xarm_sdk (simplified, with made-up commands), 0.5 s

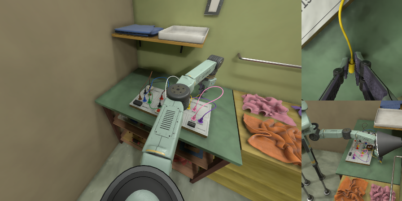R 745 -504 31, 3 -8 -100, 97 23 1, 12. Base. Camera 237 -15 513, 72 -13 -69, -18 -98 0
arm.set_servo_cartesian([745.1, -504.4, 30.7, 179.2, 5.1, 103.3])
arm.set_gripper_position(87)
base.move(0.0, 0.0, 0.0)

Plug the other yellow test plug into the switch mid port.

arm.set_servo_cartesian([740.6, -476.5, 86.5, 162.0, 8.2, 78.0])
arm.set_gripper_position(82)
base.move(0.1, 0.2, 0.0)
